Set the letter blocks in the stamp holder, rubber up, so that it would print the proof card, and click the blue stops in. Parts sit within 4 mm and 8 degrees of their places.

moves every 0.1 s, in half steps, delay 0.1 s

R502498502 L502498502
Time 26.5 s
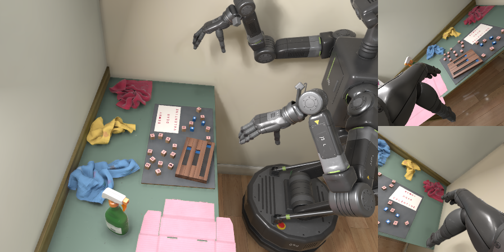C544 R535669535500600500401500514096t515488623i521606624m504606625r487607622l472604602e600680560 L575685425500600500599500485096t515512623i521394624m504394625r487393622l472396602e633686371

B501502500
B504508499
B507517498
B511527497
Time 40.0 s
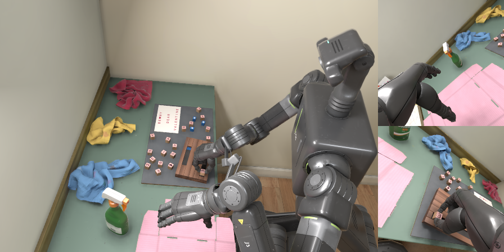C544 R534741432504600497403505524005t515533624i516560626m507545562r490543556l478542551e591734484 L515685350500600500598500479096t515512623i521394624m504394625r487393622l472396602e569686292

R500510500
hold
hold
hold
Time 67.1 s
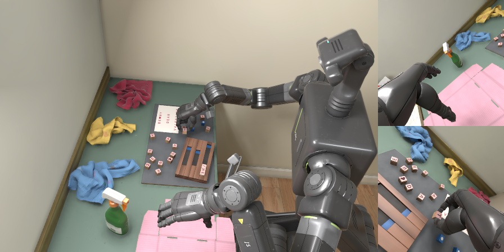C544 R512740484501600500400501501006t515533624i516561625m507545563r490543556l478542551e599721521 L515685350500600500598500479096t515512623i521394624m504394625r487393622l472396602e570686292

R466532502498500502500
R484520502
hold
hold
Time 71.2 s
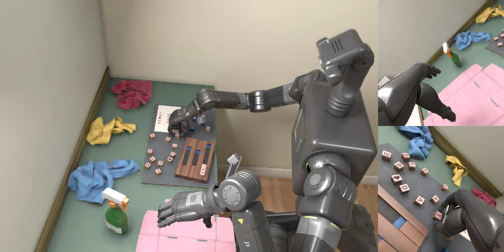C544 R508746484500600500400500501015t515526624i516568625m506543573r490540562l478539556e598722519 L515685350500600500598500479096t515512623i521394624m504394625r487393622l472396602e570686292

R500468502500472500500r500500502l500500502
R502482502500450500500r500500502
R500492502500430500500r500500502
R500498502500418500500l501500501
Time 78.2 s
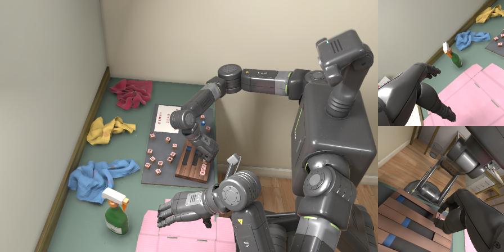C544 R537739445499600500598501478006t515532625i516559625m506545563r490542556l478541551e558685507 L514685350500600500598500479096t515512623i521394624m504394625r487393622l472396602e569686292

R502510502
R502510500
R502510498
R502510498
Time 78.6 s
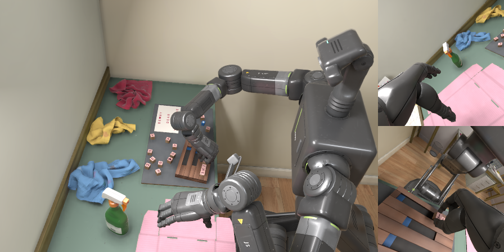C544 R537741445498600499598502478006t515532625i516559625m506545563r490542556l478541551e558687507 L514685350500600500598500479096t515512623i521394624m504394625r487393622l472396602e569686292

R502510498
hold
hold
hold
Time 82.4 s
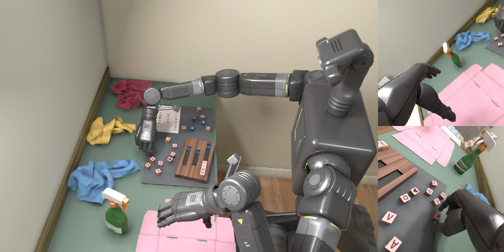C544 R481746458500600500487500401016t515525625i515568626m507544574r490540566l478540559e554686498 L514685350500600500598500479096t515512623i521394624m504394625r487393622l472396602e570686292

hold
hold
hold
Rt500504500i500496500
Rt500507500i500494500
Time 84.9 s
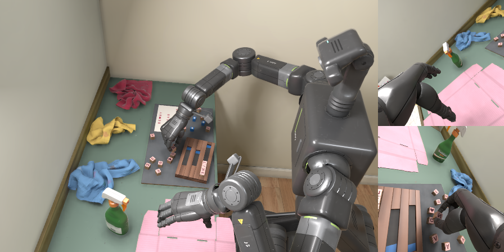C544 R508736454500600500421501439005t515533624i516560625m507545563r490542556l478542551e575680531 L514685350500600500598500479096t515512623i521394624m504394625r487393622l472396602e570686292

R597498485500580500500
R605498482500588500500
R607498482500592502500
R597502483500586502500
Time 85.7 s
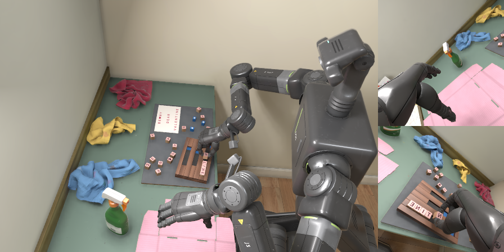C544 R538737449500600499402500520005t515533624i516560625m507545562r490542556l478542551e574695523 L515685350500600500598500479096t515512623i521394624m504394625r487393622l472396602e570686292

hold
hold
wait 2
R502500502
R500502502e496496501
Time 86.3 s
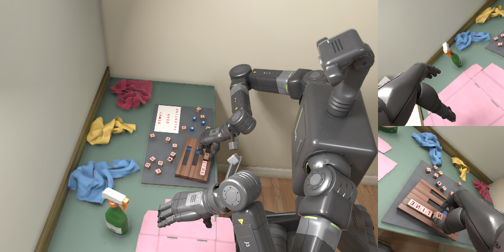C544 R538737449500600500402500520005t515533624i516560625m507545562r490542556l478542551e573695523 L515685350500600500598500479096t515512623i521394624m504394625r487393622l472396602e570686292

Re496496501
hold
hold
hold
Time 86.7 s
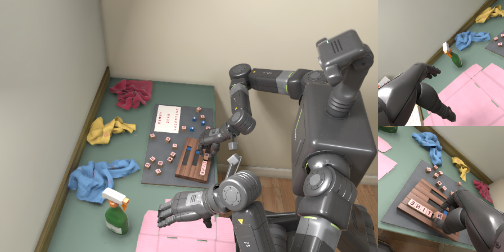C544 R537737449500600500402500520005t515533624i516560625m507545562r490542556l478542551e573694523 L515685350500600500598500479096t515512623i521394624m504394625r487393622l472396602e569686292

R502502500500502502500
R502506500
R502508500502504504500
R500510500
R502510500502502502500t502513496r500501500
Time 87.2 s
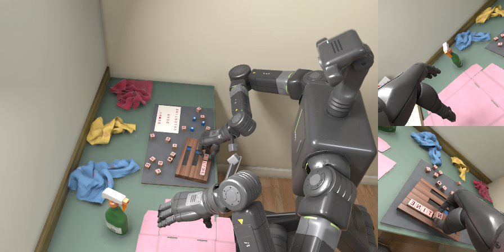C544 R537739449498600501403498522005t515533624i516560625m507545562r490542556l478542551e573696522 L515685350500600500598500479096t515512623i521394624m504394625r487393622l472396602e569686292

R500510500
R502510500
R500510500
R500510498
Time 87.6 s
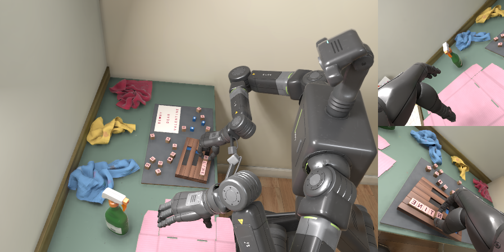C544 R537741449498600502403498522005t516533624i516560625m507545562r490543556l478542551e573697521 L515685350500600500598500479096t515512623i521394624m504394625r487393622l472396602e569686292

R500508498
R502506500
hold
hold
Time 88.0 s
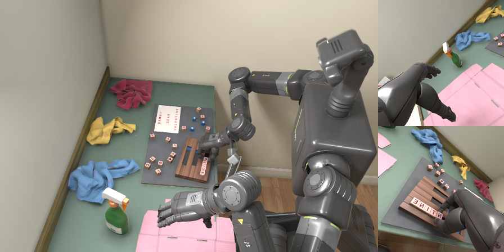C544 R537743448498600502403498522005t516533624i516560625m507545562r490543556l478542551e573698521 L515685350500600500598500479096t515512623i521394624m504394625r487393622l472396602e569686292

hold
R500500500t501508498i501492498
Rt500501500i500499500
Rt500499500i500501500
R502500502t500499500i500501500
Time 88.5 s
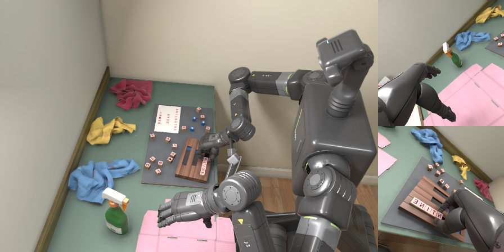C544 R537743448498600502403498522007t516532624i515561626m507545562r490543556l478542551e573698521 L515685350500600500598500479096t515512623i521394624m504394625r487393622l472396602e569686292

Rt500498500i500501500
R502498502t500497500i500502500
R502486502t500496500i500503499
R500472502t501496500
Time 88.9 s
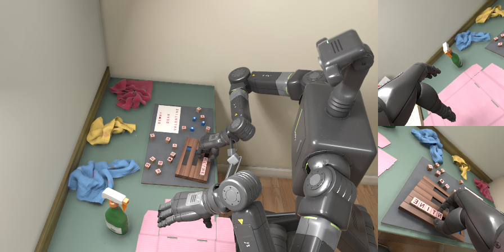C544 R537743448498600502403498522010t515530624i515563626m507545562r490543556l478542551e573698521 L515685350500600500598500479096t515512623i521394624m504394625r487393622l472396602e569686292

R490458501500504500500t500498500i500502500m500500502r500498502l500499501
R474456501500508500500m500499506r500499504l501498505e479476491
R444468501500516500500l500499504e471478480
R411486501500524500500r500499506l501498504e468484470
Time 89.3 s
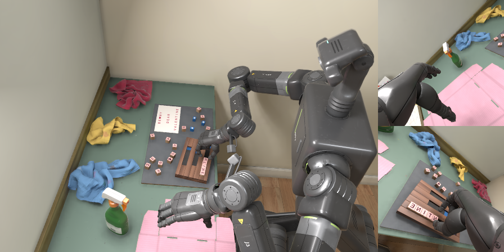C544 R534736448498600502403498526014t516527624i515566625m507544566r490541559l478540554e570694519 L515685350500600500598500479096t515512623i521394624m504394625r487393622l472396602e570686292

R387498501498530498500m500498505l501498503e464492456
R373498502498534500500r500499505l501499503e461492447
R371498503498536500500r500500502e458490439
R371498503498536500500m499500502r500500502l500500502e457488431
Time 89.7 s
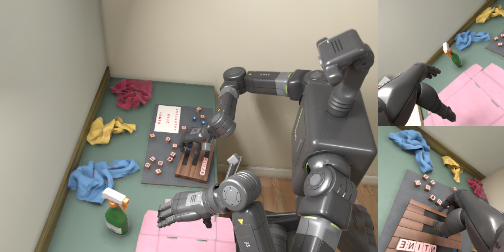C544 R513735448500600501410499544013t516527624i515566625m507542572r490540565l479539558e562692510 L514685350500600500598500479096t515512623i521394624m504394625r487393622l472396602e570686292

R375502502498536500500e458488425
R381508503498534502500m500501501l500500501e462488422
R409514502500526502500m500501501
R438516502500518502500m500501501
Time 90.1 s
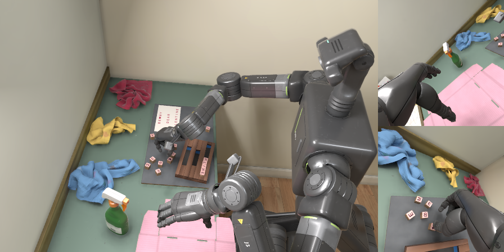C544 R493736448501600500421501561013t516527624i516566625m506542573r490540566l478538559e557691500 L514685350500600500598500479096t515512623i521394624m504394625r487393622l472396602e570686292

R470512502m500501501
hold
hold
hold
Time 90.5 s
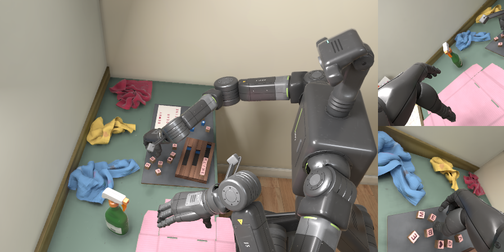C544 R484739449500600500426500567013t516527624i516566625m506543574r490540566l478539559e554690493 L514685350500600500598500479096t515512623i521394624m504394625r487393622l472396602e570686292

hold
R502502500
R502508500
R502516500
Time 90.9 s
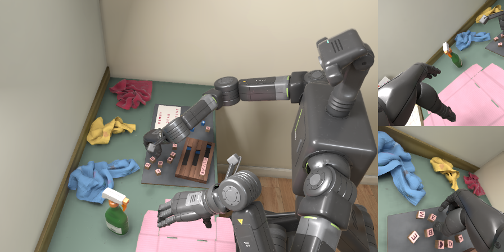C544 R484739448500600500426500567013t516527624i516566625m506544574r490540566l478539559e554690493 L514685350500600500598500479096t515512623i521394624m504394625r487393622l472396602e570686292

R502524502
R502528502
R502528502
R500520500
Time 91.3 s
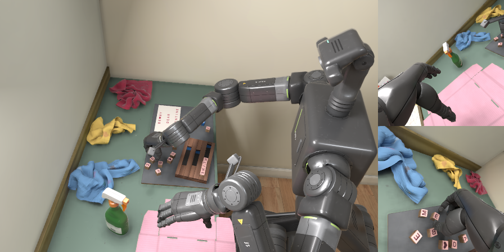C544 R484744448500600500426500567013t516527624i516566625m506544574r490540566l478539559e555693492 L514685350500600500598500479096t515512623i521394624m504394625r487393622l472396602e570686292

R502514502
R502506502
hold
hold
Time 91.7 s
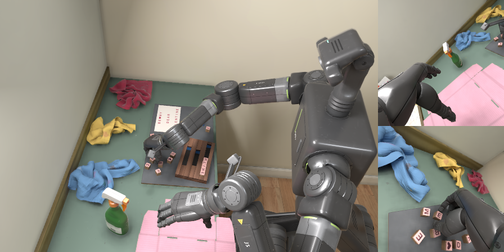C544 R484747448500600500426500567013t516527624i516566625m506544574r490540566l478539559e556694492 L514685350500600500598500479096t515512623i521394624m504394625r487393622l472396602e570686292

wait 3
R502496502
hold
hold
Rt500505500i500495500
hold
Rt499505500i500495500
Rt499504500i500495500
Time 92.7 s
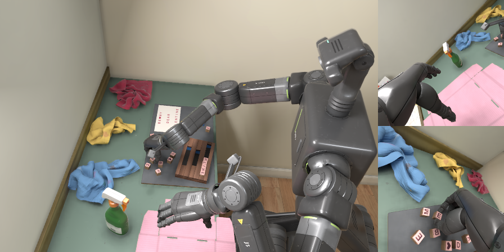C544 R484746449500600500426500567007t515531624i516562626m506544574r490540566l478539559e556694492 L514685350500600500598500479096t515512623i521394624m504394625r487393622l472396602e570686292

Rt500501499i500498499
Rt501505498i501494498m500500499r500500499l501501499
Rt502510497i502491497m500500497r500500497l501501497
hold
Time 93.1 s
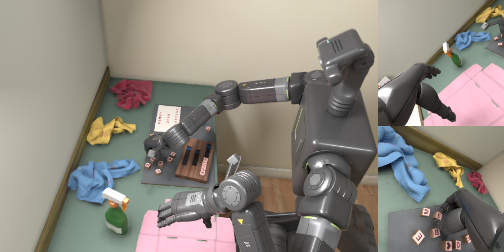C544 R484746449500600500426500567006t515532624i516560625m507544573r490540565l479539558e556694492 L514685350500600500598500479096t515512623i521394624m504394625r487393622l472396602e570686292

R502490500i501491497m500500497r500500497l501500497
R502476500m500500497r500500497
R500458502t500509498m500500497r500500497l500500498
R501446506m500500497r500500497l500500498
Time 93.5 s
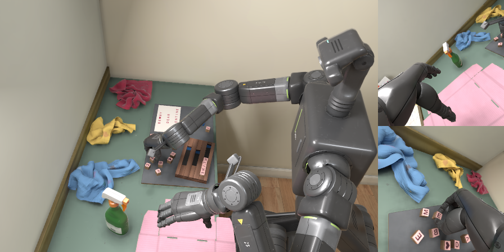C544 R484743448500600500426500567005t516532624i516560625m507544569r490540561l479539555e555693492 L514685350500600500598500479096t515512623i521394624m504394625r487393622l472396602e570686292

R496452517e494474515
R491470527t501509497m500500497r500501497l500501498e496478519
R485498540
R480518547m500500497r500501498l500501498
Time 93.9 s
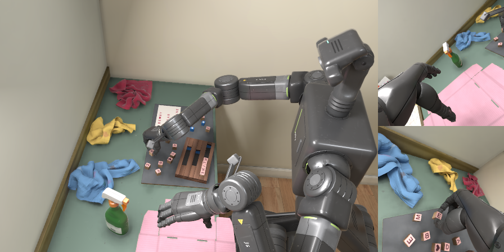C544 R483737452500600500426500567005t515532624i516560625m507544566r490541558l479540552e554689495 L515685350500600500598500479096t515512623i521394624m504394625r487393622l472396602e569686292

R481532543
R488534532m500501498r500501499l500501499
R494524519
R499512510
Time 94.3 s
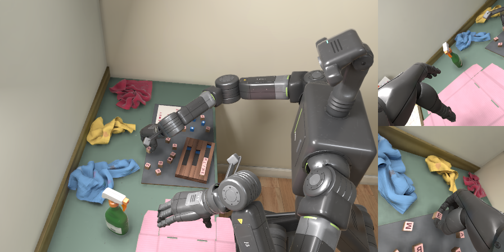C544 R480743459500600500426500567006t515532624i516560625m507545563r490542557l478541551e556691497 L514685350500600500598500479096t515512623i521394624m504394625r487393622l472396602e569686292

Rr499501499
hold
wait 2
R502502502
R502506502
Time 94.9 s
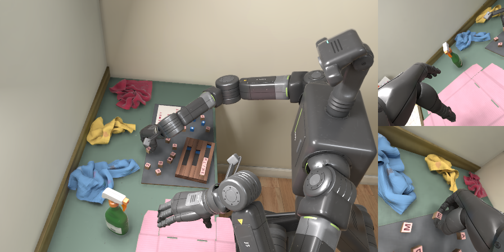C544 R479744459500600500426500567006t515532624i516560625m507545563r490542556l478542551e556692497 L514685350500600500598500479096t515512623i521394624m504394625r487393622l472396602e569686292

R502510502
R502508500
R502506500
R500504500
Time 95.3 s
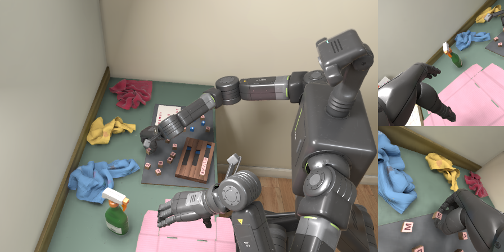C544 R479746459500600500426500567006t515532624i516560625m507545563r490542556l478542551e556693497 L514685350500600500598500479096t515512623i521394624m504394625r487393622l472396602e569686292

R500504502
R502502502
hold
R502500502
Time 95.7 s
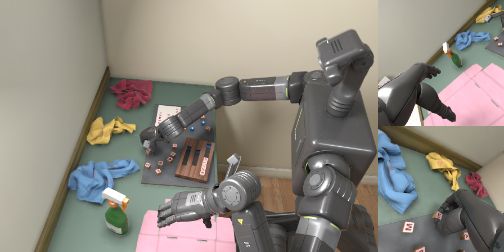C544 R479747459500600500426500567006t515532624i516560625m507545563r490542556l478542551e556693497 L515685350500600500598500479096t515512623i521394624m504394625r487393622l472396602e569686292

R502500502
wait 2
Rt501505499i501496499
Rt500499500i500499500
Ri500501500
Rt500498500i500501500
Rt500498500i500502500
Rt500497500i500503500
Rt500497500i499504500m500500501r500500501
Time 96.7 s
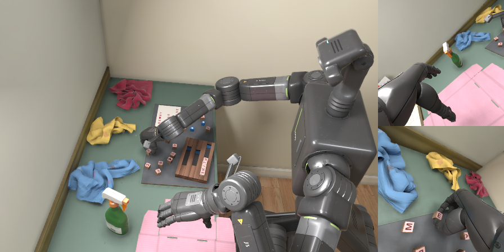C544 R479747459500600500426500567010t515529624i516562625m507545563r490542556l478542551e557693497 L514685350500600500598500479096t515512623i521394624m504394625r487393622l472396602e569686292

Ri499504500m500501503r500498503l500499501
Rt500498500i500503500m500499506r500498506l501498505
Ri500502500m500499504r500499504l500499504
R502490502m499499507r500500503l500499503
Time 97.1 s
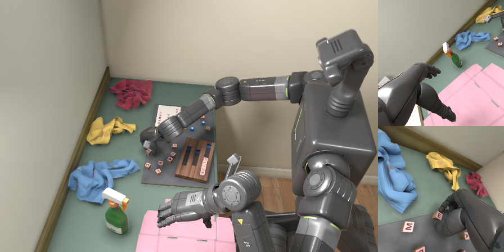C544 R479747459500600500426500567015t515526624i515567625m507545568r490540561l478540554e557693497 L514685350500600500598500479096t515512623i521394624m504394625r487393622l472396602e569686292

R502478502r500500502l500500502
R502466502m500499504
R500460502m500500502r500500502l501500502
R502466500r500500502
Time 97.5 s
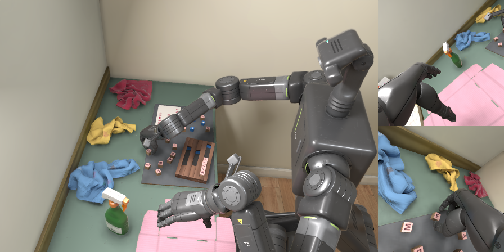C544 R479743459500600500426500567015t515526624i515568625m506543573r490540563l478540557e556691498 L514685350500600500598500479096t515512623i521394624m504394625r487393622l472396602e569686292

R502480500r500500502l500500502
R502492500r500500502l500500502
hold
hold
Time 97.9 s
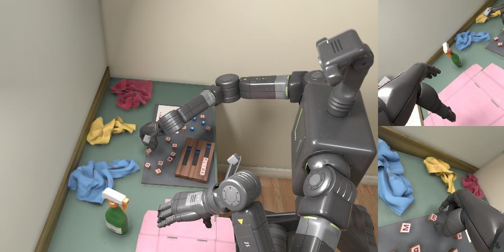C544 R479740459500600500426500567015t515526624i515568625m506544574r490540566l478539559e556690498 L514685350500600500598500479096t515512623i521394624m504394625r487393622l472396602e569686292

hold
R502500500498498500500
R504504499498496500500
R504512499
R504518501e502504500
R502524502500498502500e502504498
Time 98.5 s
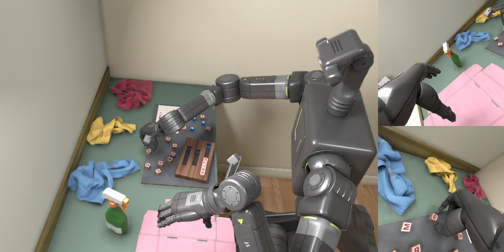C544 R480741459500600499425500566015t515526624i515568625m506544574r490540566l478539559e556691498 L514685350500600500598500479096t515512623i521394624m504394625r487393622l472396602e569686292

R502524502
R502520502
R502512502
R502506500
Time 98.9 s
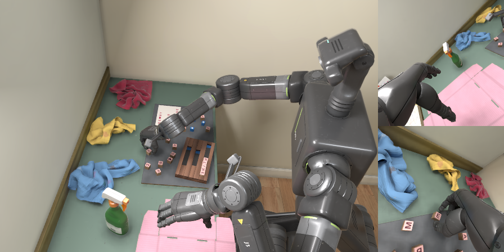C544 R480746459499600500424500565015t515526624i515568625m506544574r490540566l478539559e557692498 L514685350500600500598500479096t515512623i521394624m504394625r487393622l472396602e570686292

R502502500
hold
hold
Rt500502500i500497500
Rt500504500i500495500
